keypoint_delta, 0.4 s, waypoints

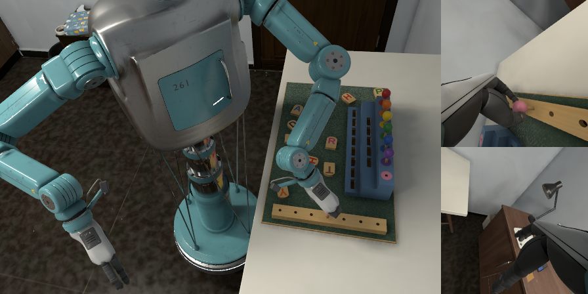R -364 849 356, 0 100 0, 53 0 -85, 96, tips 15 -12 123, 21 106 124, 4 106 125. L 197 1003 549, 27 94 21, -60 0 80, 14, tips 15 -26 125, 15 -67 126, 6 -43 74. Camera 1086, -9 77 63, 99 12 0

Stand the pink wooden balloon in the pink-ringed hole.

R500500500 L500491500508500489492500511t501487496i502513496m500500496
